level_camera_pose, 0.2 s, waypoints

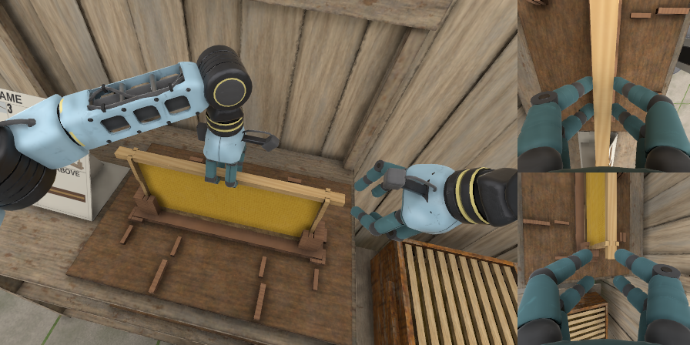R 200 348 230, -33 82 46, 19 -42 89, 24, tips 19 -20 131, 19 20 131, -19 20 131, -19 -20 131. L -33 438 341, 0 100 1, -20 1 -98, 16, tips 19 15 130, 19 -17 131, -19 -17 130, -19 15 131. Base. Camera 679, 6 78 62, 100 -7 0
R550587307467582546519458589024t500500500i500500500m500500500r500500500 L492609335500600501480501402016t500500500i500500500m500500500r500500500 B500500500

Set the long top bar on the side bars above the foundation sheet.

R550587307467582546518458589025r500501500 L492609335500600501480501402020t500503500i500497500m500497500r500503500
